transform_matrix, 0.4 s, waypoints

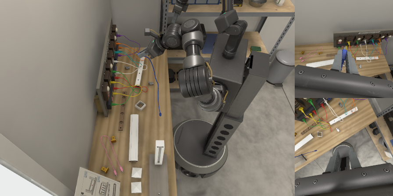R 394 -151 1349, 21 0 -98, 0 -100 0, 26. L 454 229 1385, 71 0 -71, 0 -100 0, 12. Base. Camera 156 951 2101, 21 -55 -81, -94 -35 0
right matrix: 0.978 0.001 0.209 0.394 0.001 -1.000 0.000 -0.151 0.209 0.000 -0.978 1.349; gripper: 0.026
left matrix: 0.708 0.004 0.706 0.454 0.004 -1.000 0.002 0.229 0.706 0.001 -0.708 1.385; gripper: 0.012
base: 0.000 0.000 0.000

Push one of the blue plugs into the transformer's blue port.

right matrix: 0.978 0.001 0.209 0.394 0.001 -1.000 -0.001 -0.150 0.209 0.001 -0.978 1.349
left matrix: 0.708 0.004 0.706 0.454 0.004 -1.000 0.002 0.230 0.706 0.002 -0.708 1.385; gripper: 0.000
base: 0.000 0.000 -0.055
